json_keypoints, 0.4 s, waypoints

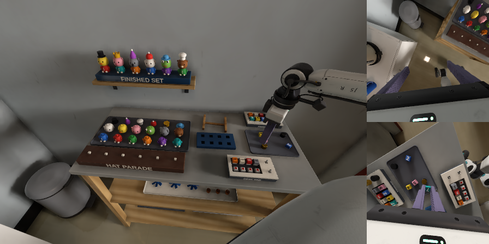R 348 -509 65, 1 -1 -100, -36 93 -1, 17. L 508 302 311, 0 0 -100, 0 -100 0, 128. Base. Head -29 42. Camera 143 -40 517, 65 -36 -67, -48 -88 0
{"right": {"points": [346.9, -507.8, 184.8, 354.4, -526.6, 65.0, 341.1, -491.7, 64.5]}, "left": {"points": [508.0, 302.2, 431.4, 508.1, 228.2, 311.4, 507.9, 376.2, 311.4]}, "base": [0.0, 0.0, 0.000], "head": [-0.500, 0.736]}

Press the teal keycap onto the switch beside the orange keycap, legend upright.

{"right": {"points": [329.5, -397.1, 184.8, 326.6, -406.3, 64.7, 332.4, -386.9, 64.8]}, "left": {"points": [508.2, 302.2, 431.3, 508.3, 228.2, 311.3, 508.1, 376.2, 311.3]}, "base": [0.1, 0.1, 0.001]}
